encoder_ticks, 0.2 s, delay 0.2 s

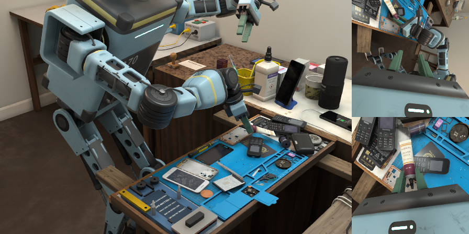R joints 97 11 -88 94 -132 72 54, 521 70 818, 39 25 -89, 54 -84 0, 25. L joints 93 72 -42 122 122 -76 -135, 412 225 1089, 9 -72 -69, -14 -70 70, 41. Torso joints 399. Base. Camera 945 -1145 1535, -45 76 -47, 86 51 0
3151,2169,1044,3121,545,2870,2666,25,3106,2863,1570,3433,3433,1187,514,41,399,0,0,2048

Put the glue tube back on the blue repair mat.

3148,2122,1029,3009,554,2812,2624,23,3106,2863,1570,3433,3433,1188,514,41,399,0,0,2048
